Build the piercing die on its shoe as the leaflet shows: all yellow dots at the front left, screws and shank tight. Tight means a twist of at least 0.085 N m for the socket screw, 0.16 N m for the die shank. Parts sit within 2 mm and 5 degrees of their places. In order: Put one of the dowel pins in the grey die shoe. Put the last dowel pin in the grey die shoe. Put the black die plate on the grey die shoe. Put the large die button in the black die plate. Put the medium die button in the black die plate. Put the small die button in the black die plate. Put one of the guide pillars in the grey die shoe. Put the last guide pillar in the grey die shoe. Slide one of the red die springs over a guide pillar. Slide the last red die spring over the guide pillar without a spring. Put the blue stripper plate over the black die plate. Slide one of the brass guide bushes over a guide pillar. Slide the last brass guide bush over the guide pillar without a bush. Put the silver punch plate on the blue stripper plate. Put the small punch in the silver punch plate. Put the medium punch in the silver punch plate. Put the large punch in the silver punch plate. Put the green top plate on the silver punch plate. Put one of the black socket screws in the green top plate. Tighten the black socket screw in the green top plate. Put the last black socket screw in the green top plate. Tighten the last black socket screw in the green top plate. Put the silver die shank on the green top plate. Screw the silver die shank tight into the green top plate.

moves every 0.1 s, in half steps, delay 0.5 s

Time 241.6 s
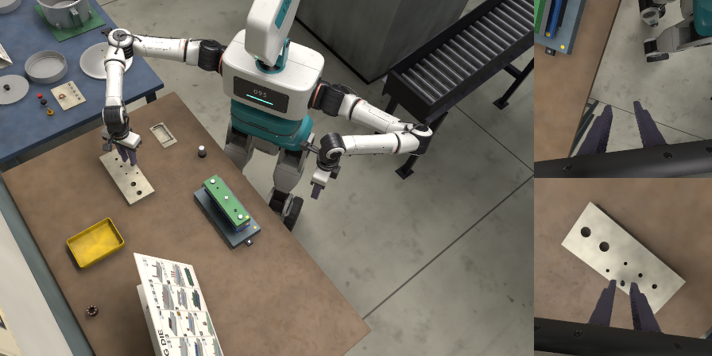C559 R396853472500600500408500539026e392778546 L566823428500600500540500592040e637770448

hold
hold
R500500500
R500500500498500499474
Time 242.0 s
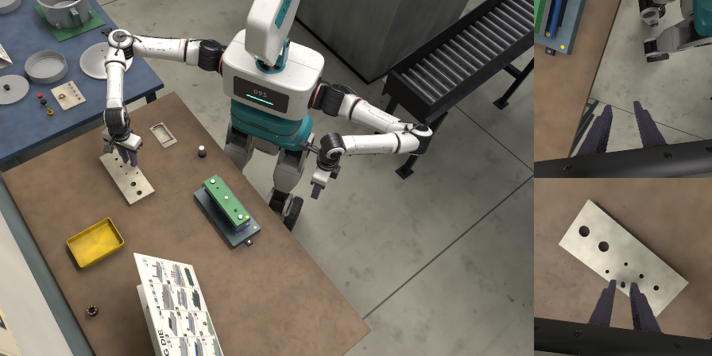C559 R397857472500600500408500539026e392779546 L566823428500600500540500592040e637770448

hold
R500500500500500500500
hold
hold
hold
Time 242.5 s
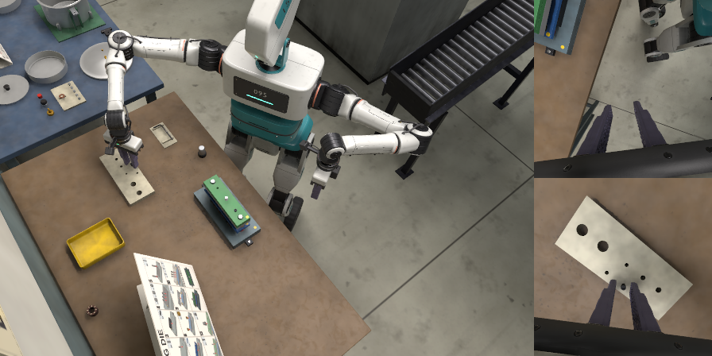C559 R397859472500600500408500540026e392780546 L566823428500600500540500592040e637770448

R499492502
R500476500
R500460500
R500452500
